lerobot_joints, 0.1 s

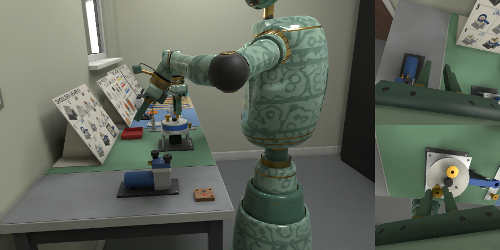R joints 70 1 -69 89 116 -140 -83, 423 49 982, 1 -1 -100, 58 -81 1, 24. L joints 71 73 -68 128 79 -95 -82, 477 347 1038, 56 13 -82, 24 -97 0, 28. Torso joints 358. Base. Camera 115 1210 1268, 21 -94 -28, -98 -21 -3
{"right_j1.pos": 70.3, "right_j2.pos": 0.6, "right_j3.pos": -68.7, "right_j4.pos": 89.2, "right_j5.pos": 115.6, "right_j6.pos": -139.5, "right_j7.pos": -83.0, "right_grip.pos": 22, "left_j1.pos": 70.6, "left_j2.pos": 73.4, "left_j3.pos": -67.7, "left_j4.pos": 128.3, "left_j5.pos": 79.4, "left_j6.pos": -94.8, "left_j7.pos": -81.9, "left_grip.pos": 26, "t1.pos": 358.2, "forward.pos": 0.0, "left.pos": 0.0, "turn_left.pos": 0.0}

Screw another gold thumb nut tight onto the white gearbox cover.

{"right_j1.pos": 69.6, "right_j2.pos": 0.7, "right_j3.pos": -68.4, "right_j4.pos": 89.1, "right_j5.pos": 115.2, "right_j6.pos": -139.2, "right_j7.pos": -83.6, "right_grip.pos": 0, "left_j1.pos": 70.6, "left_j2.pos": 73.4, "left_j3.pos": -67.7, "left_j4.pos": 128.4, "left_j5.pos": 79.4, "left_j6.pos": -94.8, "left_j7.pos": -81.9, "left_grip.pos": 26, "t1.pos": 358.2, "forward.pos": 0.0, "left.pos": 0.0, "turn_left.pos": 0.0}
